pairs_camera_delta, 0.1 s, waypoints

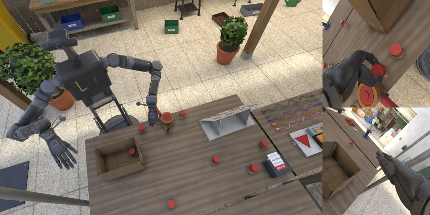R -512 265 950, 21 67 71, 62 48 -63, 30, tips 55 104 74, 27 145 96, 5 153 102, -17 142 101, -40 124 85. L -72 107 1337, 5 32 95, 0 -95 32, 39, tips 15 -19 124, 24 -72 126, 6 -74 125, -10 -41 57, -22 -41 52. Base. Camera 1281, -5 -54 -84

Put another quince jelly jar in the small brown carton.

R: position x=-1 y=+0 z=+0 rotation rx=+0.5 ry=+0.4 rz=+0.1 grip=+1 thumb thumb_x=-1 thumb_y=+0 thumb_z=+0 index index_x=+0 index_y=+0 index_z=+0 middle middle_x=+0 middle_y=+0 middle_z=+0 ring ring_x=-1 ring_y=+3 ring_z=-4 little little_x=+0 little_y=+1 little_z=-1 | L: position x=-34 y=-21 z=-103 rotation rx=+0.1 ry=+0.0 rz=+0.0 grip=-14 thumb thumb_x=+1 thumb_y=-19 thumb_z=-4 index index_x=-1 index_y=+9 index_z=-2 middle middle_x=+0 middle_y=+11 middle_z=-3 ring ring_x=-1 ring_y=-1 ring_z=-1 little little_x=+1 little_y=+1 little_z=+0 | base forward=+0 left=+0 turn_left=+0.1
